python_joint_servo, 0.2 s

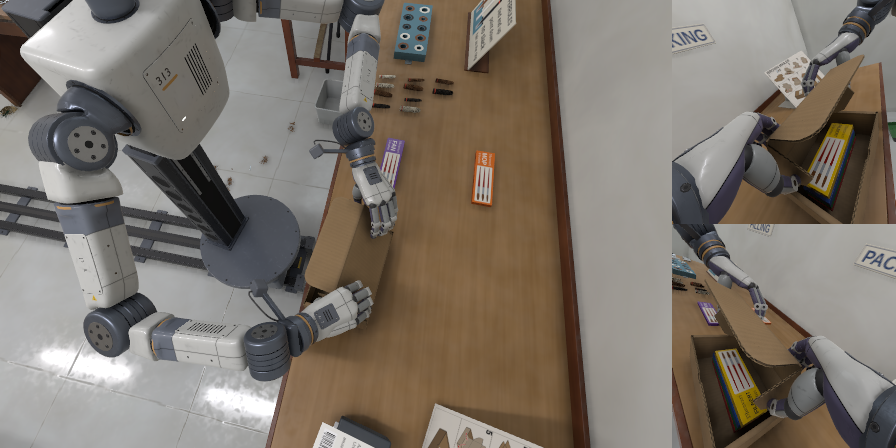R joints 23 44 -14 95 90 -64 -31, 560 -238 948, 6 41 -91, 67 66 34, 58, tips 14 10 125, 21 84 126, 4 82 125, -12 83 121, -28 85 109. L joints 76 32 -98 106 28 -31 72, 547 -57 948, 12 -41 -91, -76 55 -34, 58, tips 14 -10 124, 21 -84 125, 4 -83 126, -13 -83 122, -28 -85 109. Torso joints 727. Base. Camera 629 -393 1676, -18 38 -90, 93 38 -3
right.servo_j([0.406, 0.771, -0.246, 1.662, 1.564, -1.113, -0.546])
right.gripper.move(0.058)
right.move_thumb(0.014, 0.010, 0.125)
right.move_index(0.021, 0.084, 0.126)
right.move_middle(0.004, 0.082, 0.125)
right.move_ring(-0.012, 0.083, 0.121)
right.move_little(-0.028, 0.085, 0.109)
left.servo_j([1.325, 0.562, -1.703, 1.844, 0.492, -0.548, 1.262])
left.gripper.move(0.058)
left.move_thumb(0.014, -0.010, 0.124)
left.move_index(0.021, -0.084, 0.125)
left.move_middle(0.004, -0.083, 0.126)
left.move_ring(-0.013, -0.083, 0.122)
left.move_little(-0.028, -0.085, 0.109)
torso.move(0.727)
base.move(0.000, 0.000, 0.000)

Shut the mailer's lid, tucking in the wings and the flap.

right.servo_j([0.332, 0.778, -0.223, 1.671, 1.581, -1.086, -0.593])
right.gripper.move(0.056)
right.move_thumb(0.016, 0.011, 0.125)
right.move_index(0.021, 0.083, 0.126)
right.move_middle(0.004, 0.083, 0.125)
left.servo_j([1.249, 0.579, -1.684, 1.868, 0.410, -0.559, 1.279])
left.gripper.move(0.057)
left.move_thumb(0.017, -0.011, 0.125)
left.move_index(0.021, -0.082, 0.125)
